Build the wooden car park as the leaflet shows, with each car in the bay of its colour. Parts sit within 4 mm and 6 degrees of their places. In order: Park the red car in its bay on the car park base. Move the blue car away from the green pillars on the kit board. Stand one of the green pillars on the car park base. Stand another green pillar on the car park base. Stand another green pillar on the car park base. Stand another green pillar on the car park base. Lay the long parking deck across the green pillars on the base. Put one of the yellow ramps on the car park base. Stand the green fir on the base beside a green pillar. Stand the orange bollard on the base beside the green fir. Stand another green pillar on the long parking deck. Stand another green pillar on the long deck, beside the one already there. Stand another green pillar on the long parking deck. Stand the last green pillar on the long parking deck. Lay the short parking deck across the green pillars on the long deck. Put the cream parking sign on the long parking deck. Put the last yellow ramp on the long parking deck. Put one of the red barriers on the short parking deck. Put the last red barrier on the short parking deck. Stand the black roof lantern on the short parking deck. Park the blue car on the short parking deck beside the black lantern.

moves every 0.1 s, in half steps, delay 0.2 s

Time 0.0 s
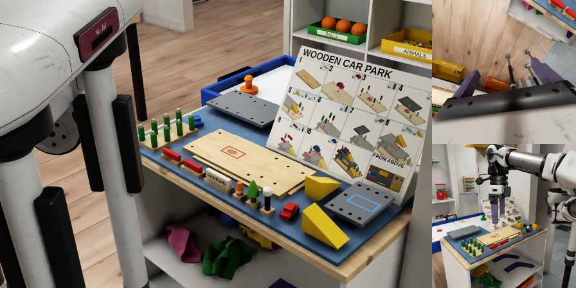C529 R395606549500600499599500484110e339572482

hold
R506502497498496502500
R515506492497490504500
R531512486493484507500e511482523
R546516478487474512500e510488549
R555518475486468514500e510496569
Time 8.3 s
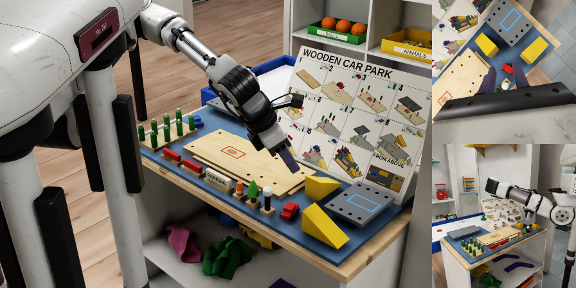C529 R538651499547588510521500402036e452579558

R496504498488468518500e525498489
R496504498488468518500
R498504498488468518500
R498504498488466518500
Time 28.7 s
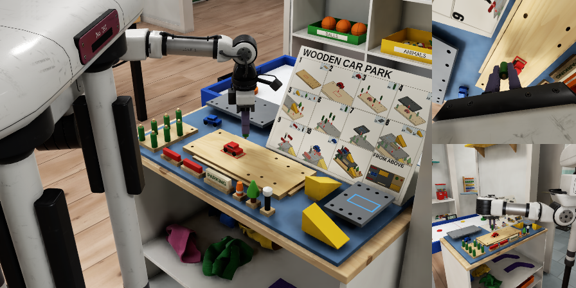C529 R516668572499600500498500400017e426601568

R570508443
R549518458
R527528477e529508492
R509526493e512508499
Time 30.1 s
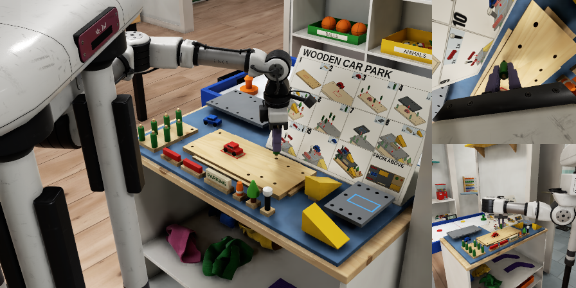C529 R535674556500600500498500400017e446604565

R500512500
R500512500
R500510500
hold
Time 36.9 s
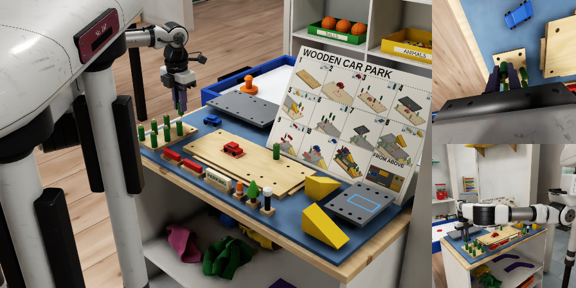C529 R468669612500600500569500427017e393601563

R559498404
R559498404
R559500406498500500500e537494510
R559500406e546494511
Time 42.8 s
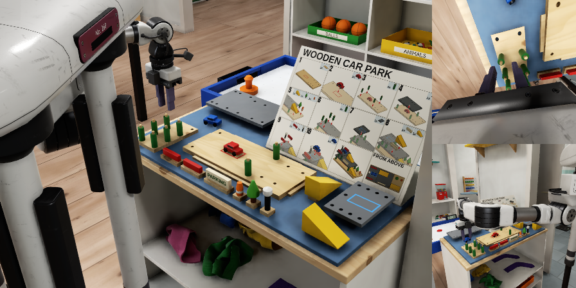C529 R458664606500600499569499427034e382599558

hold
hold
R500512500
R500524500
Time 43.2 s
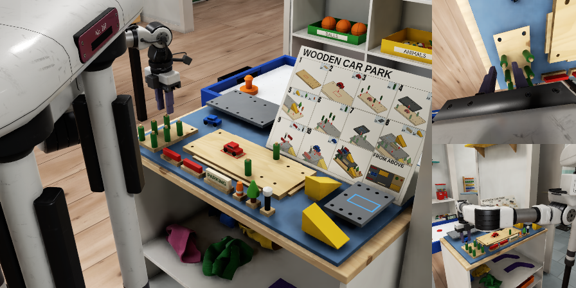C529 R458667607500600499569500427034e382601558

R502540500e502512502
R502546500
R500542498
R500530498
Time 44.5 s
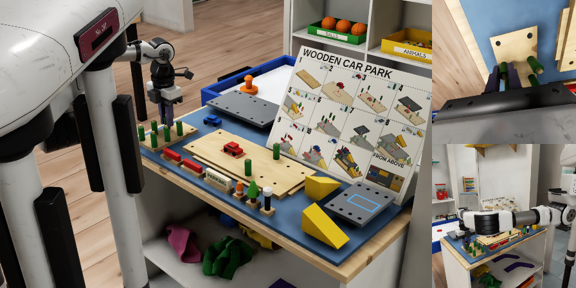C529 R458678607499600500569500428017e383606559

R500498500
R500486500
R500472500
R504456498
R514448496
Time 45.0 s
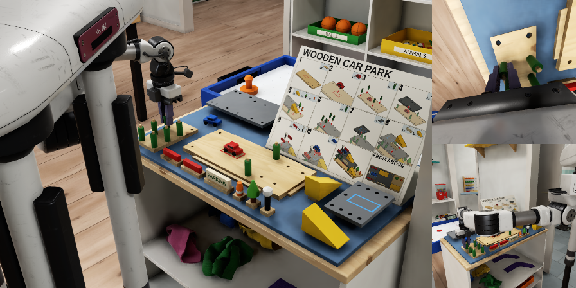C529 R458676607499600500569500427017e383606559

R539462489e523476509
R568482480e545486519
R589496473e559494523
R597500472e572502526
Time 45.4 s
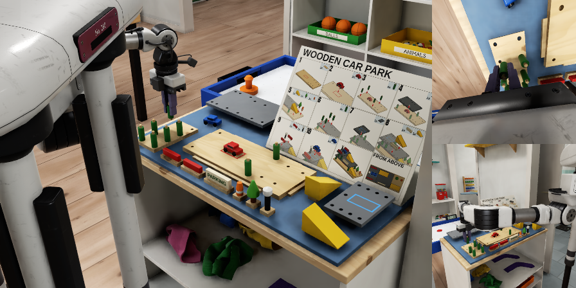C529 R463668605500600500569500428017e385602560

R601500472e575504523
R601500470e579504521
R591506473e572506515
R578514476e562510511
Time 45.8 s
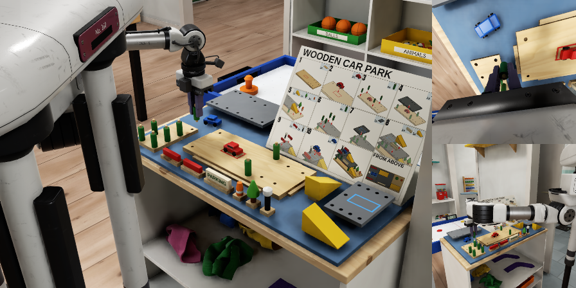C529 R484668600499600499569500427017e399601565

R551524486e539512505
R523530493
R506522499
hold
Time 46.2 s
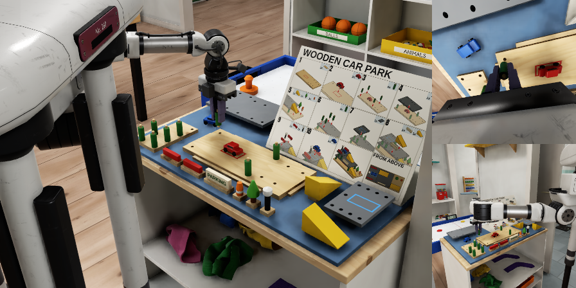C529 R497671596499600500569500427017e412603567

hold
hold
R500502498
R500508498
R498512500
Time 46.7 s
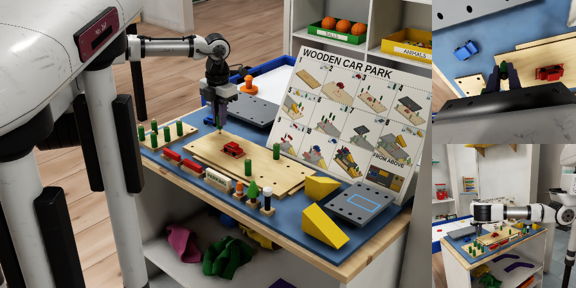C529 R498673596499600500569500427017e413604567

R498512500
R500510500
R502512500
R500512500
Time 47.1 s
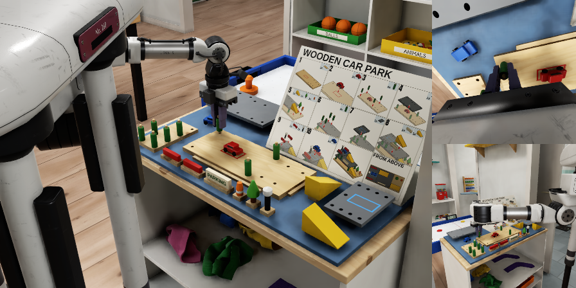C529 R497675595499600500569500427017e413606567

R500510500
hold
hold
R500500500500500500517
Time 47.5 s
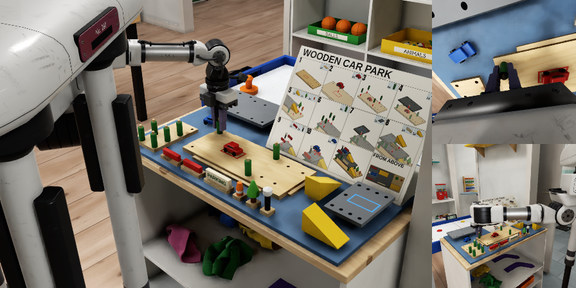C529 R498677595499600500569500427017e413607567

hold
hold
hold
hold
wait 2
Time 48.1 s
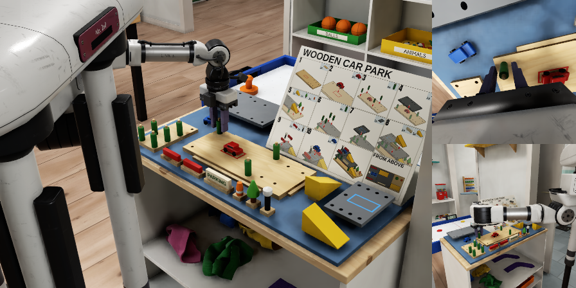C529 R498678595499600500569500427034e413607568

R500486500
R500468500
R492446501e488470497
R480434500e481460496
R452444504e455466491
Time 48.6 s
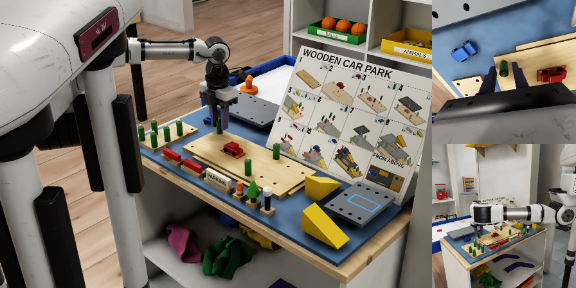C529 R498674595499600500569500427034e413606567

R420468506e426480485
R394488509e409488479
R388494510e402494472
R386494510e405498467
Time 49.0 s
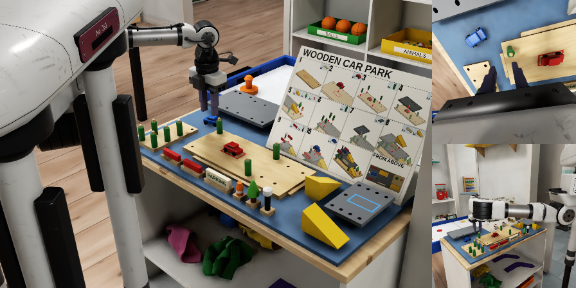C529 R488664596499600500569500428034e403599566

R386494510e411494462
R392498509e417498460
R402504508e427504461
R430516504e448508470
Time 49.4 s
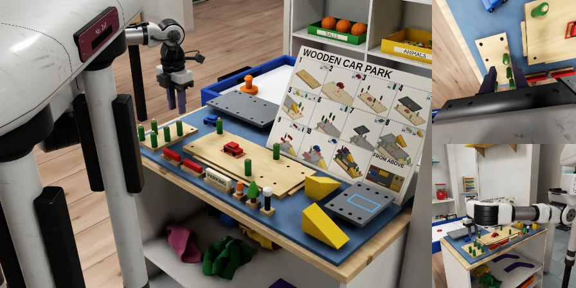C529 R464662598500600500569500428034e383598559

R462530503e474514485
R488526501e494510497
R498512500
R500502500500500500500
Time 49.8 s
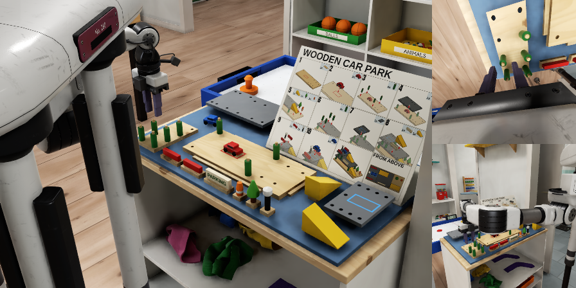C529 R449665599500600500569500427034e372600553

R500500500
hold
R500508500
R500518500
R500534500
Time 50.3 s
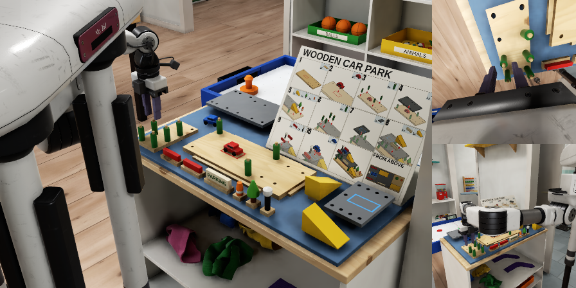C529 R449667599500600499569500427034e372600552

R500544502
R500544500
R500536500
R500520500e500504504
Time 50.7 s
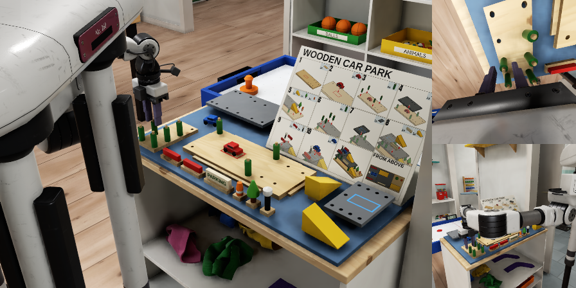C529 R449673599500600499569500427034e372604553

hold
hold
R500500500500500500466
hold
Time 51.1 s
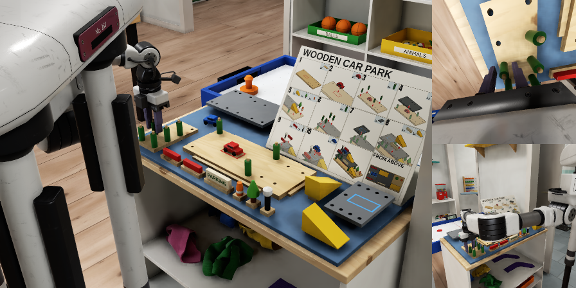C529 R449678599500600499569500427034e373606553

hold
hold
hold
hold
hold
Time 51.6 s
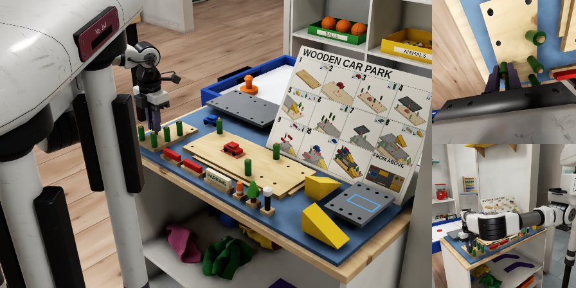C529 R449678599500600499569500427017e373606553

R500492500
R500478500
R500454500
R500430500
R509422493e502458498
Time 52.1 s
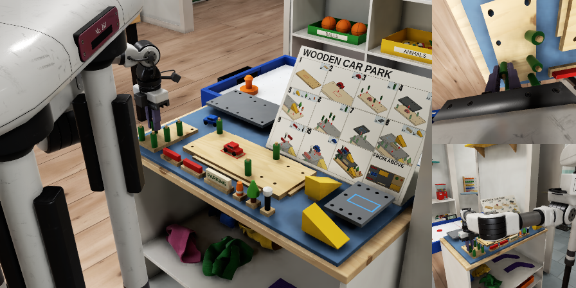C529 R449676599500600499569500427017e372605553

R524430481e510460503
R548454464e524472511
R568478447e530484516
R579494438e543490523
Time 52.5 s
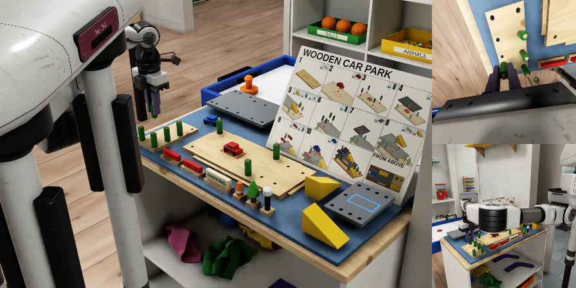C529 R451662597500600500569500428017e373597553

R581500436e545498525
R575510440e547502524
R568526447e545508523
R550542462
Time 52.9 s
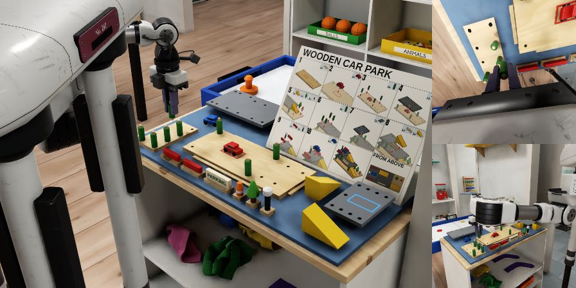C529 R466659585499600500569500427017e381595557

R529556476
R513556490
R506546497
R500528500
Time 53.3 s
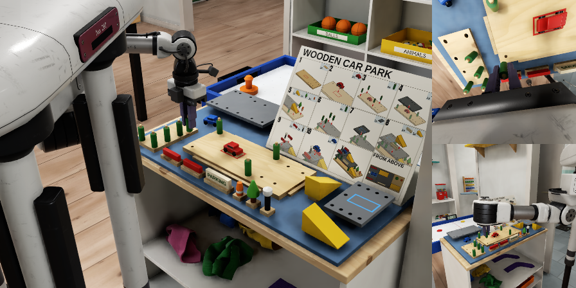C529 R477667577499600499569500427017e389598561

hold
hold
hold
R500500500
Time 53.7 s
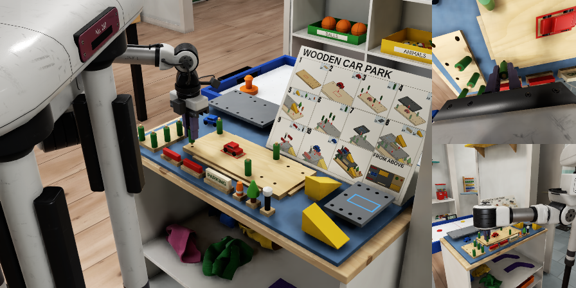C529 R478673577499600499569500427017e390602562

R500506500
R502510498
R502512500
R500512500e500498500
R498512500
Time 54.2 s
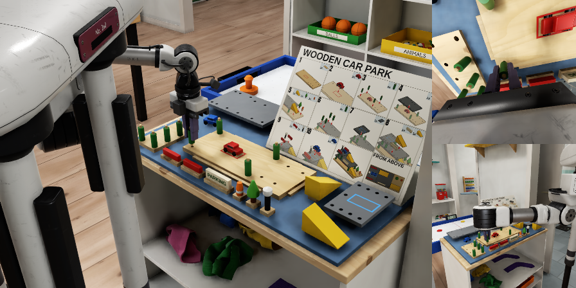C529 R478674576500600499569500427017e390603562

R500512500
R500510500
hold
R500500500
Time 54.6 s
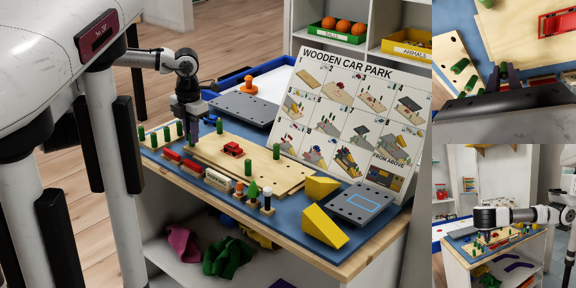C529 R478676576500600499569500427017e390603562

hold
hold
R500500500500500500517
hold
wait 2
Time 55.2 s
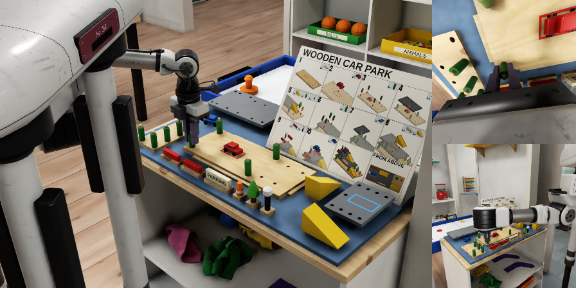C529 R478677576500600499569500427017e390604562

hold
hold
R500492500
R500476500
R502460500498498496500
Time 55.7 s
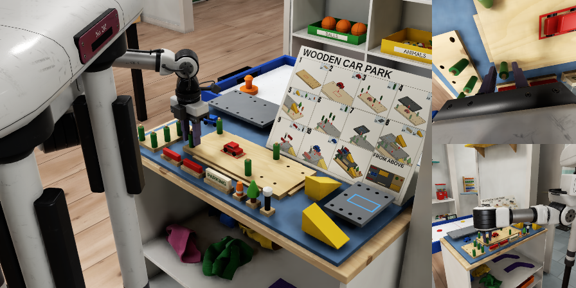C529 R478677576500600499569500427034e390604562

R504452498490498487500
R506452497483496480500
R508458497477496475500e466520486
R510468501476496471523e466530486
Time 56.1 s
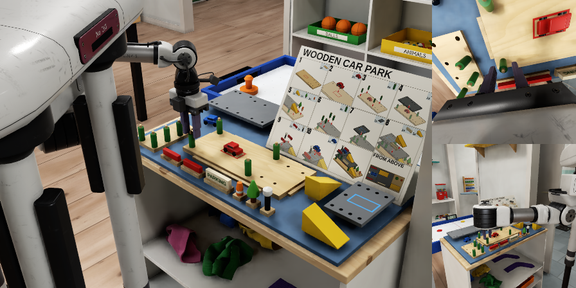C529 R478670576503600497569495428034e388602561

R515476510476494469500
R520486518476494469500
R521494522474494471500
R521496524476496471500
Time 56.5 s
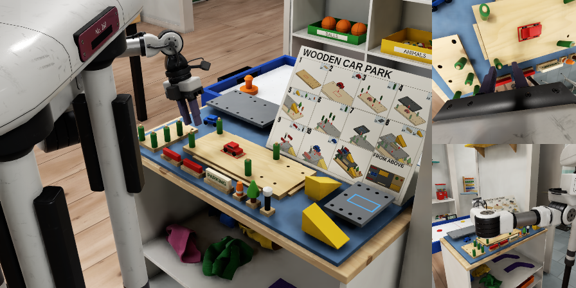C529 R481663577524595481568470433034e381608558

R521496524476496471500
R521496524476494471500
R521496524476494471500e509550495
R521496524476494471500e511546495
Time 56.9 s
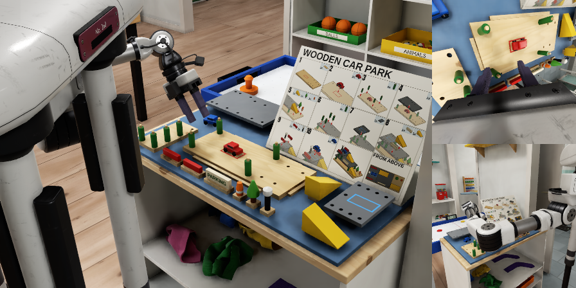C529 R485661582544583466561445443057e381621557

R521494526476494471500
R521494526476494471500
R521494526476494471500
R521494526476496471500
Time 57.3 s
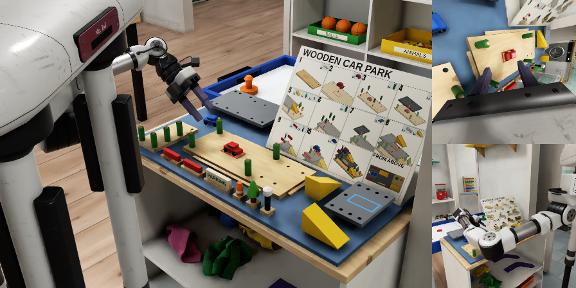C529 R489660586560567457551426456057e384631556

R519494526476496471500
R518492528476494471500
R517492526476494471500
R518492528476494471500e536532498
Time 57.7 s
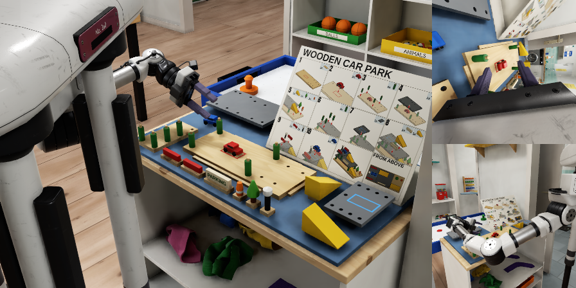C529 R494659592575542449532409473057e390641555

R518492528476494471500e538528499
R515492524479494474500e536524500
R512496517485496480500
R505498511490498487500
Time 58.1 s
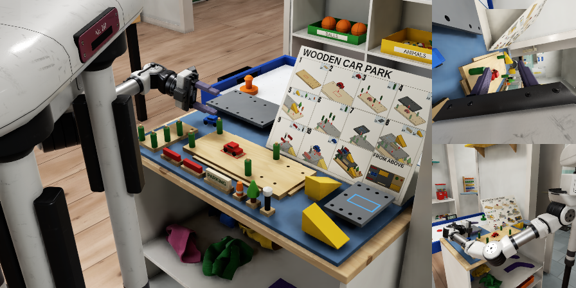C529 R497657598583515447512401491057e398648554

R503500506
hold
hold
hold
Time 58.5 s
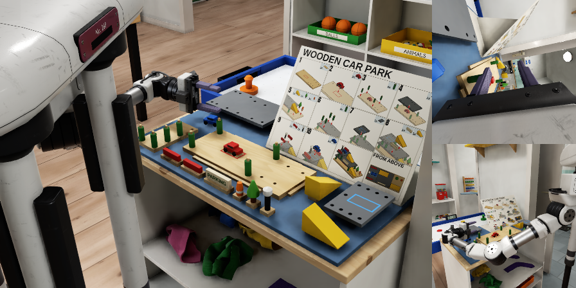C529 R499657601585502448502400499057e403651554

R500496500
R500484500e496482500
R500466500e496468500
R500454500e498460498
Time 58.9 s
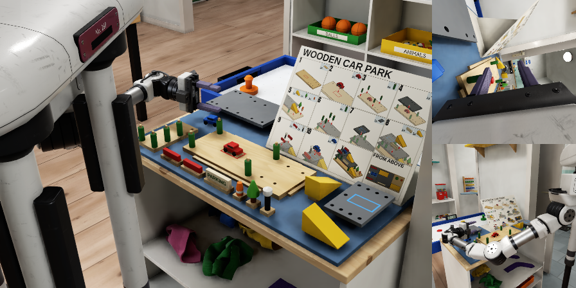C529 R499656601585503448502400499057e402651554

R500454500e498460498
R500462500e498462498
R500476500e502466498
Re504480498
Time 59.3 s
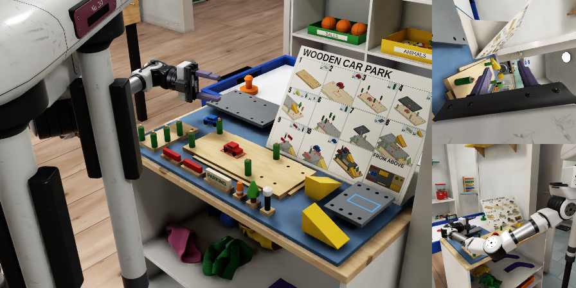C529 R499647601585503448503400499057e402643554

hold
hold
R500498500
hold
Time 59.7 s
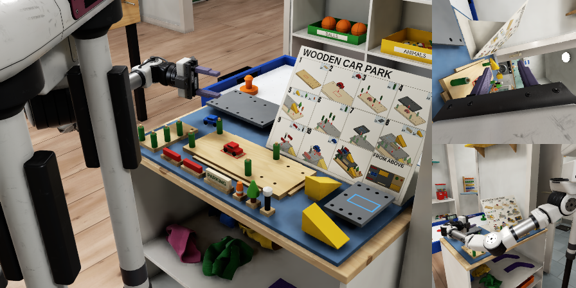C529 R499645601585503448503400499057e402639554

B501501499
B507505497
B515511494
B523518491
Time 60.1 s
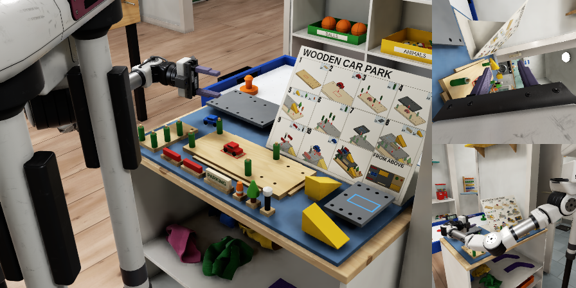C529 R499645601585503448503400499057e402639554

B531525488
B538530485
B544534482
B548537480
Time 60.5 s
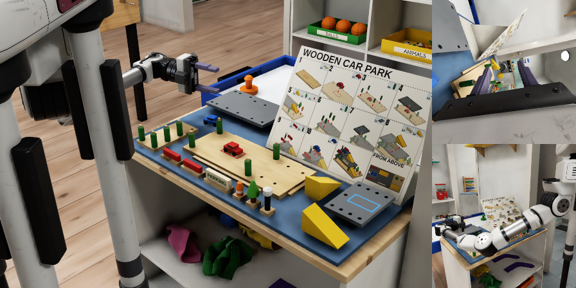C529 R498644610584503445503400499057e400639564

B551539478
B553541478
B554541478
B554541478
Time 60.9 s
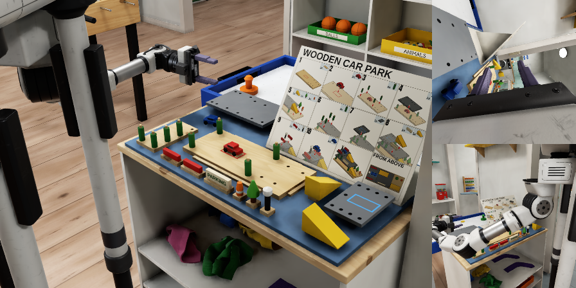C529 R497644625581503441502400499057e397639587

B552539479
B548537480
B543533482
B537529485
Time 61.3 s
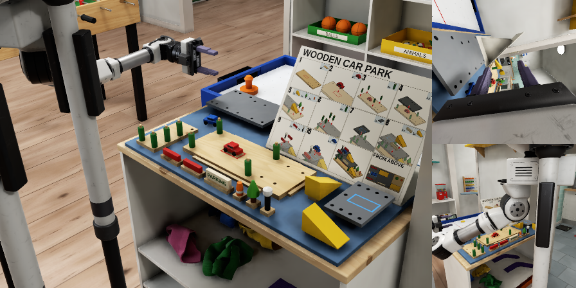C529 R497645647576503435502400499057e395639613

B530523488
B523518490
B515512493
hold
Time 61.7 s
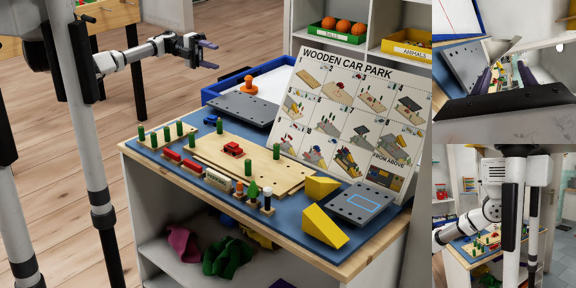C529 R498645660573503432502400499057e394639631

hold
hold
hold
hold
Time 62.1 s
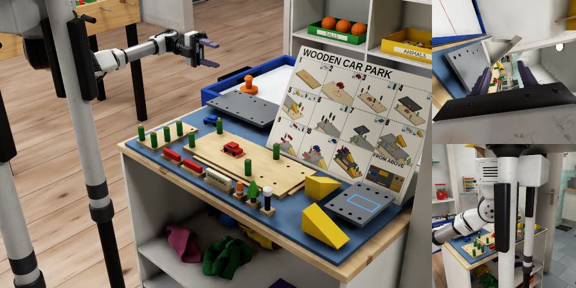C529 R498644662573503432502400498057e394639636

hold
hold
R502518500
R506542499
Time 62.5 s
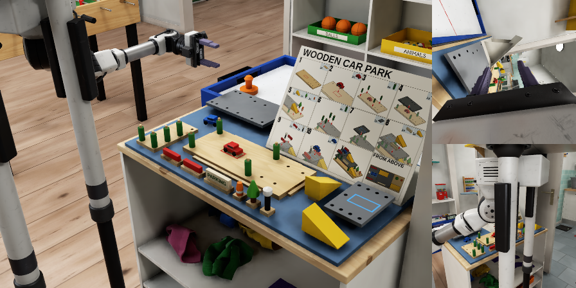C529 R498645662573503432502400499057e394639635

R510574497
R514594498
R516604496500502500500e551514488
R517594494e551506492
